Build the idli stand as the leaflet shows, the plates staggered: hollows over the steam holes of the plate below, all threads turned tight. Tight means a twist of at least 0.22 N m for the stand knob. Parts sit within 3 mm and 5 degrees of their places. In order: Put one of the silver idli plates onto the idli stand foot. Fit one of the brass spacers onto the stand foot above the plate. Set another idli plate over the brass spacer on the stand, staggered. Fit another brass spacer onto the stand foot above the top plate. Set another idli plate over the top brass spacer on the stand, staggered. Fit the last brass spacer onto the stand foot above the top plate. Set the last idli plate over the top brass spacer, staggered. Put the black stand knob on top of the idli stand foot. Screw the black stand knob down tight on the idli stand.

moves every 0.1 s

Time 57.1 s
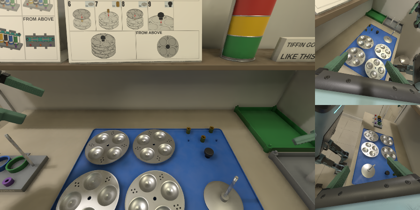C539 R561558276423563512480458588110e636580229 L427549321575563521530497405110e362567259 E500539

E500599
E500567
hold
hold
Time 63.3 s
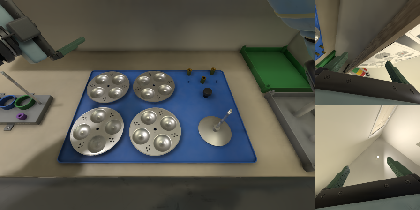C556 R492467332425442533437546438110e587550295 L446542343554504584466409526110e355547250 E500556

R464536507486497488500e495491502 L497527500487497502500
R466538505486497488500e496490502 L496527499487497503500e501493500
R468540503487497487500e497490501 L497526497487498503500
R470541502487498486500 L496525495486498503500
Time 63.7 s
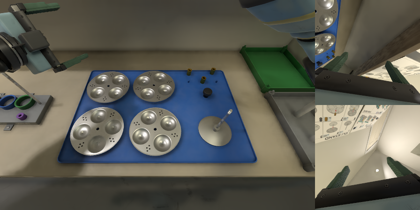C556 R476483335415465539448542425110e585546296 L444554343550523583469415542110e355545250 E500556

R471543500488498486500 L496526494486498503500
R473544498488498486500 L496525493487498503500
R475545496488498485500 L497525492487499503500
R478545494489498485500 L496525491487500504500
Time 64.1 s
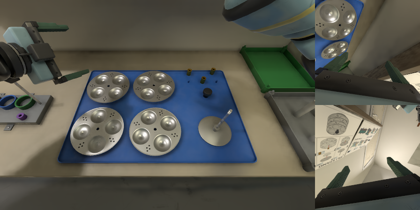C556 R464503335409491541459536416110e582542297 L443565340546542578472424558110e355544251 E500556

R480547493489498485500 L495524490487500504500
R482548491489498485500 L495523489487499504500
R485548490490498484500e493491501 L495523487487499505500
R488547489491499484500e492491501 L496522486487500505500
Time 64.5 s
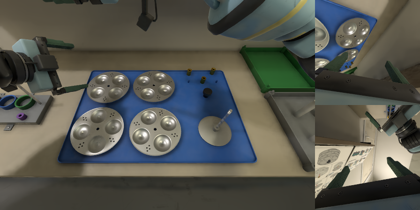C556 R456524331409518537469530410110e578539298 L440576335542560568477434572110e355544251 E500556

R491547487491499484500e491493501 L496521485487501504500
R493547486491498484500 L495520485487501504500
R496547486491498483500 L494519483487502505500
R498547485491498483500 L494518482487502505500
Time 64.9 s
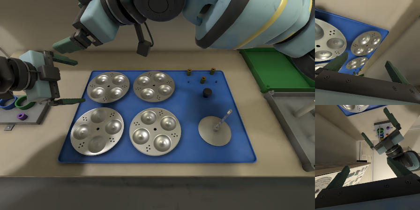C556 R453546326416545531478523405110e574538298 L438585328538575554483448584110e355544251 E500556

R501544484492498483500 L493516482487502504500
R502541484493498484500 L494514483488502504500
R502525490496499490500e495496500 L496508489493501503500
Re499497500
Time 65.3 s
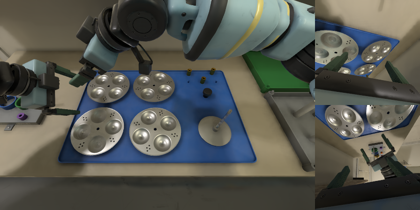C556 R454562320427564523484517403110e570538299 L435591321535585541488461591110e356544251 E500556

L501500500499500500500
hold
L500499501
R500503498499500499500 L499501499499501500500
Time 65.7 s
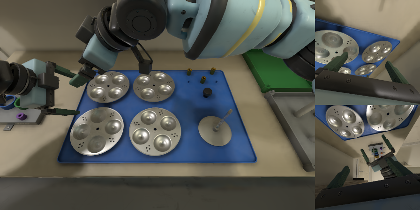C556 R454561319427565523484517403110e570537299 L435590321535585540488462592110e356543252 E500556

R504518492497499493500 L497506491495502502500
R508534485495498486500 L494510483490502503500
R510540482494498483500 L493511480488503504500e500497500
R512539482494498483500 L493509479487504504500e500496501
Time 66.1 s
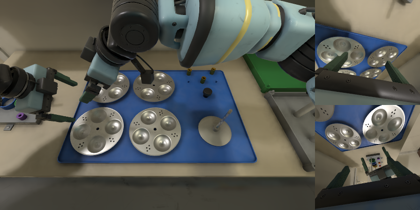C556 R456574314439577517489512401110e567537299 L433594315532591528492473596110e355543251 E500556

R515538481494498483500 L493508479487504504500e500498501
R518537481494498482500 L493507478487504503500
R517534481494497482500e488498500 L493505480488504503500
R516533482494497483500 L493504482489504502500
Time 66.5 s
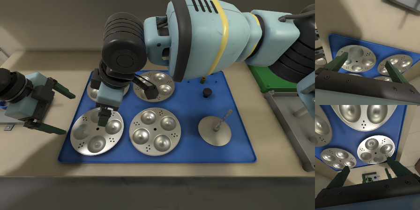C556 R463590305461592506495505400110e562538300 L430597306528596508500491600110e355543252 E500556

R513526486496498487500 L495503487492503502500
R509517491497499491500 L497502492495502501500
R505509495 L499501496
hold
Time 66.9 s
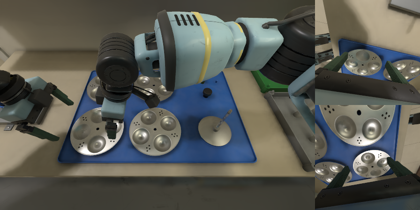C556 R467598301474597501497500400110e559539300 L428598302526597499503500600110e355543251 E500556

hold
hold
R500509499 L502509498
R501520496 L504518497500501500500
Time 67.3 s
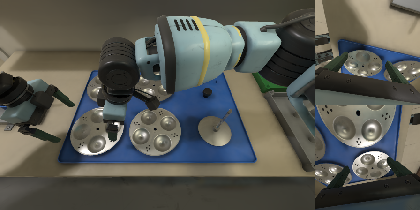C556 R468601300474597501497500400110e559540300 L428601302526597499503500600110e356543252 E500556

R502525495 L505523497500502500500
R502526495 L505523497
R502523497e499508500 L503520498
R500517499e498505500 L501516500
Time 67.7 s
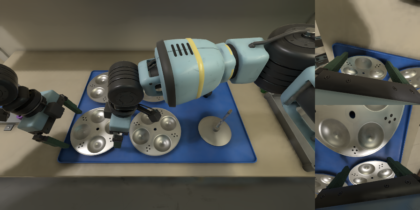C556 R468611298474597501497500400110e559545300 L430610301526597499505500600110e356546253 E500556

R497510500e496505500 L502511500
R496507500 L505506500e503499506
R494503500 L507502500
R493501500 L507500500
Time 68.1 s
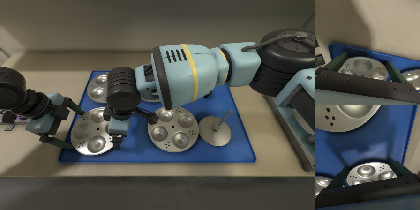C556 R467614298475597501497500400110e557547300 L432613301525597499504500600110e357547255 E500556

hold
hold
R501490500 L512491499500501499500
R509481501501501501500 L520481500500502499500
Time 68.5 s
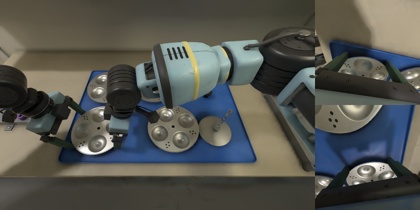C556 R469612298476597501497500400110e558546300 L434610301524597500504499600110e358546256 E500556

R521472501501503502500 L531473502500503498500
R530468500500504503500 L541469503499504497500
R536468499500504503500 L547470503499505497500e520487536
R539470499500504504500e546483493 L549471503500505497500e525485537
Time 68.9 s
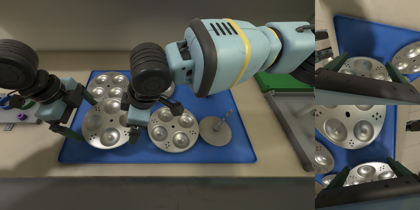C556 R484599297475597502492500400110e572539299 L449597302525597498510500600110e364541268 E500556

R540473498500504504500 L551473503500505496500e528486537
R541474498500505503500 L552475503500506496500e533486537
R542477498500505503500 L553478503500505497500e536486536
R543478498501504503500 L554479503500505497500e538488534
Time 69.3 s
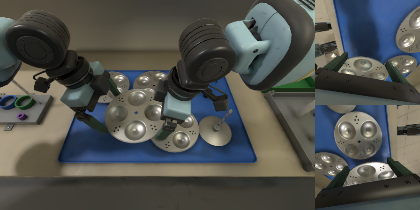C556 R504589296473596505485501401110e593533292 L470588303526596496517500599110e378535283 E500556

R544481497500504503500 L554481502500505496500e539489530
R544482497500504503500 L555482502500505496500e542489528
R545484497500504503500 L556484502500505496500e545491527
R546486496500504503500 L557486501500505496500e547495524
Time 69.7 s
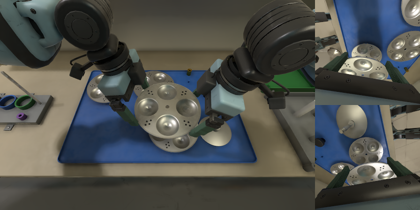C556 R525582294471596507478500402110e614531278 L491581303528596493524500597110e397530294 E500556

R546489496501504503500 L557488502500505496500e548496521
R546491496501504503500 L557490502500505496500e549496518
R546494496500504503500 L557493501500505496500e550498515
R546497496500504503500 L556496501500505496500e550500511
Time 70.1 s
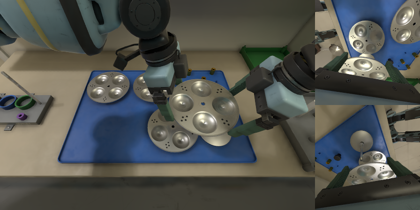C556 R547579292470595510470501404110e631535257 L514578303530595490531500595110e418528301 E500556

R542501497501503503500 L552500501500504497500e546502507
R537504498500502502500 L546503501500503497500e541503505
R527506499500501501500 L536505501
R516506500 L524506501
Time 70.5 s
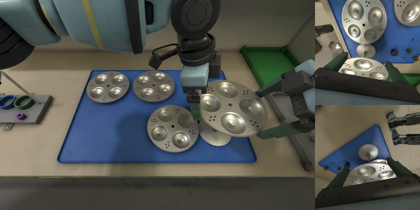C556 R562580291469594512467501406110e639539239 L530579303530595488535500594110e435529303 E500556

R506504500 L514503500
hold
hold
hold
R496503498500498502500 L504502496
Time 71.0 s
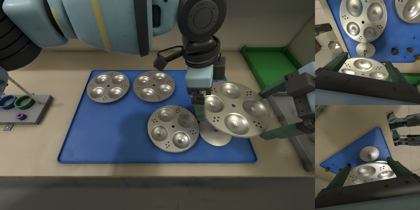C556 R564581291469594512467501406110e640540236 L532580303530595488535500594110e438530303 E500556

R496506497500497503500 L503504494500497499500
R496507498500497502500 L503506495
R496507499 L504506497
R496507500 L504506499
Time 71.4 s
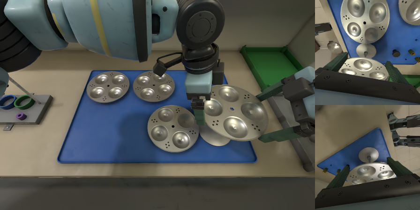C556 R564584290468594511469501405110e640541235 L531582302530595489533500594110e437531303 E500556

R496505500 L504505499
R496503500
hold
hold
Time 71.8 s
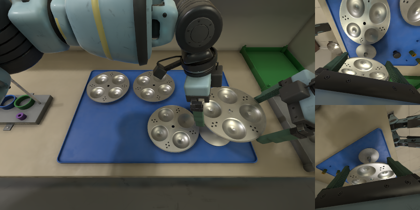C556 R564586290468594511469500405110e640541235 L531584302530595489533500594110e437532303 E500556

hold
R497509500 L504508499
R497519500 L504518499
R497527500 L504527498e501511501
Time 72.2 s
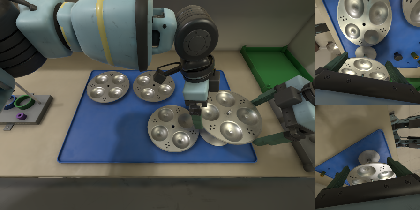C556 R564591290468594511469500405110e641543235 L531590302530595489533500595110e437534304 E500556

R497532500 L504531499e502513501
R497534500 L504533499
R497533500 L504533498
R497525501 L504525498501500499500
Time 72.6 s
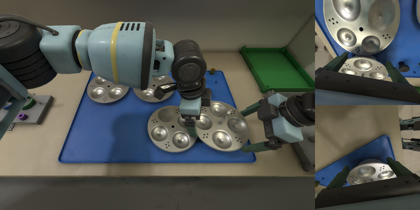C556 R564606290468594511469500405110e641546235 L531604302530595489532500595110e438542304 E500556

R497517501 L504517498
R497511500 L504510499
R497508500 L503508499500500499500
R498504500 L502504499
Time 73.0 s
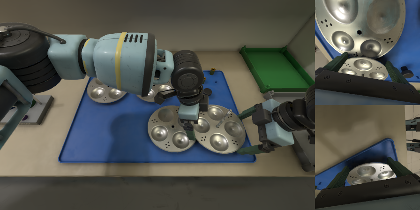C556 R564611290467594511469500405110e640547236 L531609302530595490532500595110e439545304 E500556

R500501500 L500501499
R503500499 L497499501
R507500498 L494499502
R509500497 L492500503
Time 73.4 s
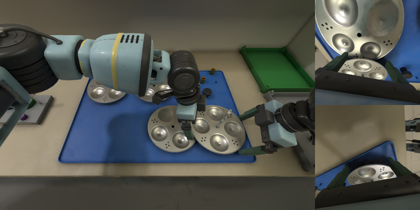C556 R566611290467594511470500405110e641547234 L530609302531595490532500595110e437545304 E500556

R508500498 L492500503
R505500499 L494500502
L498500500
hold
hold
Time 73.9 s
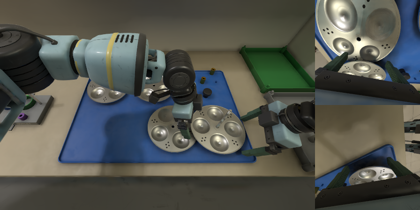C556 R567611289467594511470500405110e641547231 L528609303531595490532500595110e435545304 E500556

R502490500 L497490501e496491500
R503480504500502500460 L491482504
R499478519501509501460 L476485510500498500500
R494482534501515501460 L461493516500497501500
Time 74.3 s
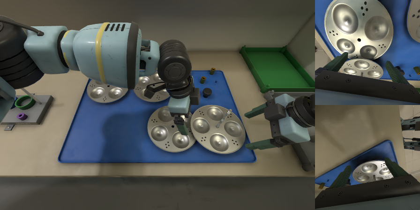C556 R568604293467593513464501407091e641546232 L523604305531595490531499595110e429542305 E500556

R490487541501517501460 L453499520500496501500e458497494
R489491543502518501464e490495533 L453501520500496501500e460497492
R487493542502518501500 L453501519500496501500e461499490
R485495540502518501500 L453501519500496501500e462500488
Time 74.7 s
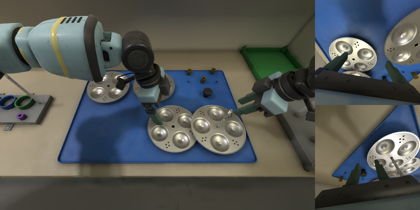C556 R564599311471593524440502420040e637544246 L503603315530595493525499597110e411540301 E500556

R483499538502518501500 L452502520500496501500e465501487
R482501537502517501500 L453502520500496502500e467502486
R481502536502517501500 L453501520500496502500e469502485
R481504535503518501500 L453501520500496501500e472502485
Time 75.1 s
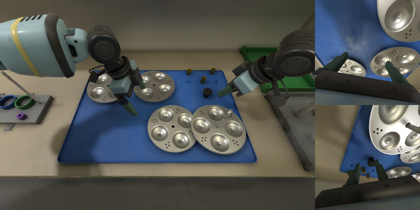C556 R556599328477592533421503439040e629544262 L482604324529596495519500598110e396541295 E500556

R480505533503518501500 L453501519500496501500e475500485
R479505532502518501500 L453502519500495501500e476500484
R479504533503518502500 L453501520500495501500e479501485
R480505532503517502500 L453502520500496502500e482501486
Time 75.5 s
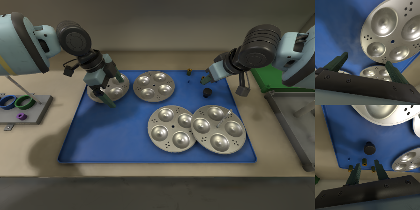C556 R548602343486590542407503463040e618545276 L461604334528596497512500599110e385542289 E500556

R480506532502518502500 L453501520500496502500
R481504532503518502500 L454501520500496501500
R481504531503517502500 L454502519500496501500
R483502529503516502500 L456502518501496501500
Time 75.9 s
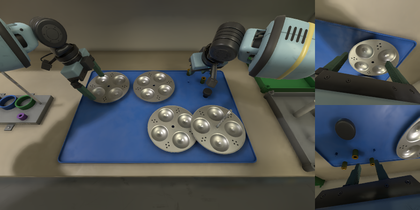C556 R540604358496588548401501489040e604547287 L441605343527596498506500600110e379543284 E500556

R487501523502513501500 L466501514501497501500e494500495
R492500515501509501500 L478500509500498501500e497497497
R496500507 L489499505
R499499502501501500500
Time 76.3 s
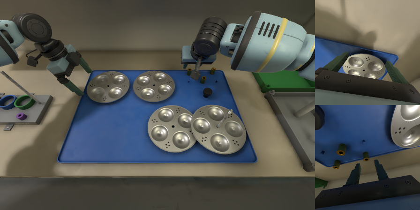C556 R535604365501587550400500503040e596548291 L430605348526597499503500600110e377543282 E500556

R501501500
hold
hold
R500500500
R500504500
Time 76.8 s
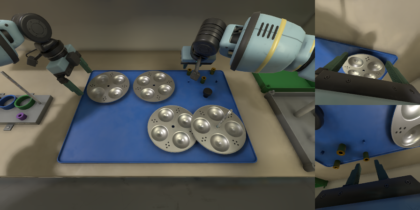C556 R536604365502587550400500503040e596548291 L430605348526597499503500600110e377543282 E500556

R501512501
R501517501
R500516501
R500511501
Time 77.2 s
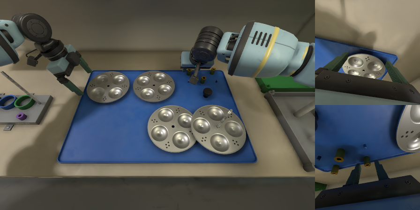C556 R536610365502587550400500503040e596552291 L430605348526597499503500600110e377543282 E500556

hold
hold
R499500500500500500470
hold
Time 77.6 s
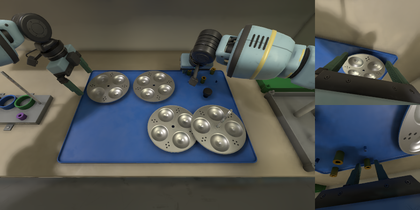C556 R536612366502587550400500503032e595552291 L430605348526597499503500600110e377543282 E500556

R500500500
hold
hold
hold
R500490498500499500500e503491499
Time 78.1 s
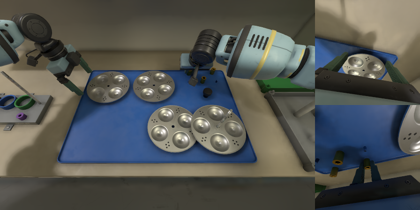C556 R536612366502587550400500503017e595552291 L430605348526597499503500600110e377543282 E500556

R501481495500497500500
R502480486500491500500
R504484476500486500500
R505485472500483500500
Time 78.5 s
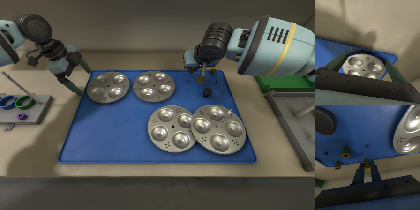C556 R537604360496586550400500491017e602548288 L430605348526597499503500600110e377543282 E500556

R505485470500482500500
R505486470500482500500e527491482
R505486470499482500500e526490481
R505486470499482500500e523491481
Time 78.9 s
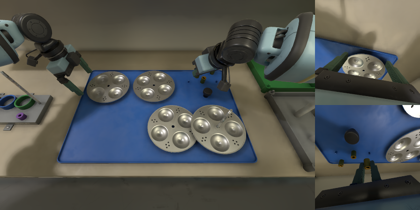C556 R538597346482587547407500464017e614544280 L430605348526597499503500600110e377543282 E500556

R505485469500482500500e522494480 L500500500
R506486469500483500500e522495479
R505485470500482500500
R505485470500482500500
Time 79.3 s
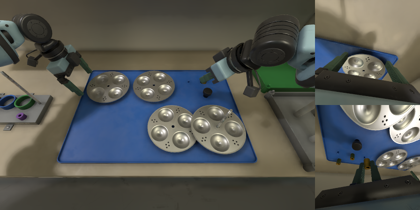C556 R540591332470586541420500440017e623542270 L430605348526597499503500600110e377543282 E500556

R505485469499482500500
R506486468499482500500
R506486469500482500500
R506486469500482500500
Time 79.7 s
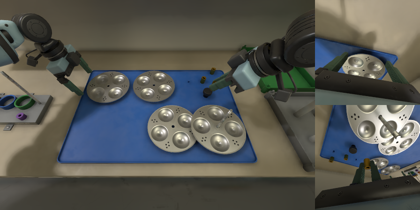C556 R542584318460586531439500420017e630541261 L430605348526597499503500600110e377543282 E500556

R506485469500483500500
R506485469500483500500e509493482
R506486469500482500500
R506487470499482500500
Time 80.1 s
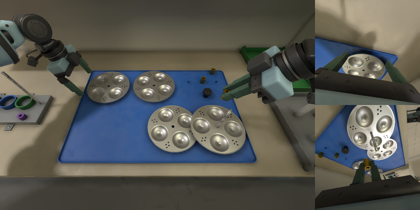C556 R545578305453586519463501407017e635539252 L430605348526597500503500600110e377543283 E500556

R506489472499484500500
R504496481500489500500
R502505490500494500500
R500506496
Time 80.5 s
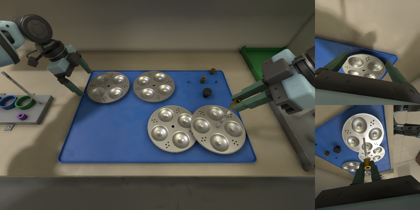C556 R546576296451586510479500402017e637540247 L430605348526597499503500600110e377543283 E500556

hold
hold
hold
R501503502
R501505503
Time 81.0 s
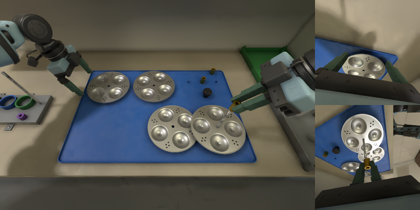C556 R546577296451586510480500402017e637540247 L430605348526597499503500600110e377543283 E500556

R501506502
R500506500
R500505500
R500504500
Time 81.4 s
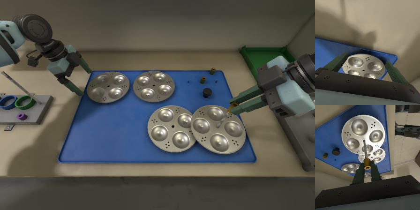C556 R546580296451586510480500402017e637541247 L430605348526597499503500600110e377543283 E500556

R500503500
hold
hold
hold
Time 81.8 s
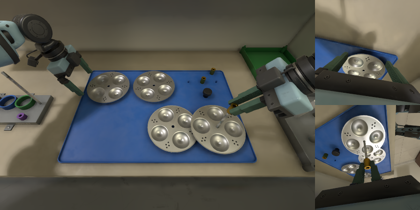C556 R546581296451586510480500402017e637541247 L430605348526597499503500600110e377543283 E500556

R500508500
R500518500
R501527500
R501531501
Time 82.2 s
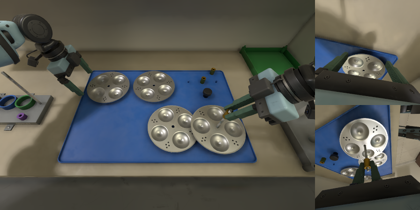C556 R546590296450586510480500402017e637544247 L430605348526597499503500600110e377543283 E500556

R501533501500500499500
R501531500
R501525501
R501518501e501502500
